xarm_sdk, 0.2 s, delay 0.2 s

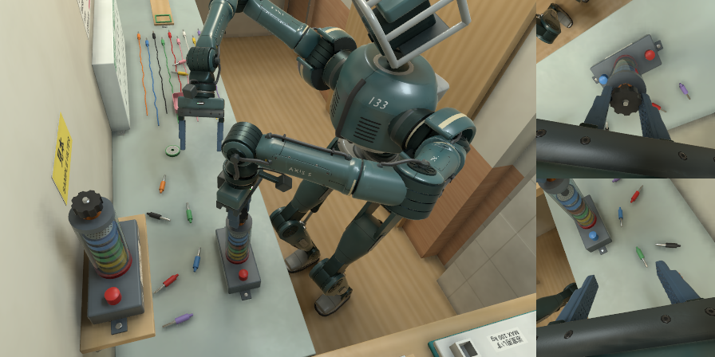R 507 -131 193, 31 51 -80, 85 -52 -1, 80. L 533 107 201, 0 0 -100, 85 52 0, 37. Base. Camera 788 509 856, -42 -52 -74, -84 54 9
right.set_servo_cartesian([506.9, -130.6, 193.0, -179.5, -36.8, 58.3])
right.set_gripper_position(617)
left.set_servo_cartesian([532.9, 107.2, 200.7, -180.0, -0.1, 121.3])
left.set_gripper_position(285)
base.move(0.0, 0.0, 0.0)

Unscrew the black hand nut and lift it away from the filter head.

right.set_servo_cartesian([506.9, -130.4, 192.8, -179.5, -36.7, 58.2])
left.set_servo_cartesian([533.4, 108.1, 201.7, -180.2, 0.0, 173.4])
left.set_gripper_position(208)
base.move(-0.1, 0.0, 0.0)
